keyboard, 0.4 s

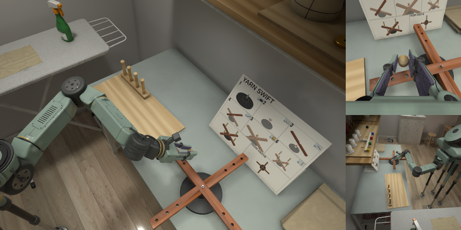R 65 845 462, 73 63 28, 36 0 -93, 26. Base. Camera 983, 0 80 60, 100 0 0

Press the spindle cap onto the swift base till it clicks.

> d34 r9 s86 e6 x26
